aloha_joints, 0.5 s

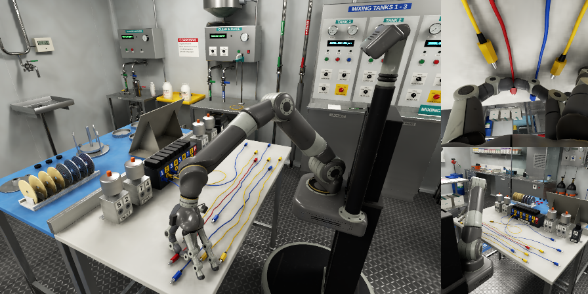R joints -37 37 24 84 -20 51 -122, 436 589 5, 3 34 -94, -97 22 5, 0, tips 0 -15 157, 30 123 158, 0 9 160, -30 119 162. Torso joints 599. Base. Camera 48 1048 668, 41 -81 -42, -90 -45 -2
[-0.644, 0.643, 0.423, 1.468, -0.348, 0.897, -2.126, 0.00, 0.000, -0.015, 0.157, 0.030, 0.123, 0.158, 0.000, 0.009, 0.160, -0.030, 0.119, 0.162, 0.599, 0.000, 0.000, 0.000]

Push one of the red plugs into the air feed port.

[-0.637, 0.621, 0.427, 1.470, -0.351, 0.917, -2.133, 0.00, 0.000, -0.013, 0.157, 0.030, 0.110, 0.168, 0.000, 0.006, 0.158, -0.030, 0.112, 0.167, 0.599, 0.000, 0.000, -0.001]
